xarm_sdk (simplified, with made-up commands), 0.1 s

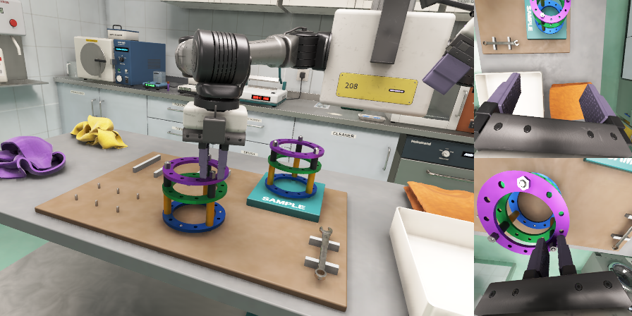R 636 -265 131, 0 0 -100, -36 93 0, 17. L 435 64 295, -7 -45 -89, -98 19 -1, 94. Camera 1055 -87 317, -89 -29 -34, -34 94 8
right.set_servo_cartesian([635.9, -265.0, 131.1, -179.9, 0.0, -158.8])
right.set_gripper_position(150)
left.set_servo_cartesian([434.9, 64.4, 295.5, -179.0, -26.8, -101.1])
left.set_gripper_position(850)

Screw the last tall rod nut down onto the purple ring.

right.set_gripper_position(123)
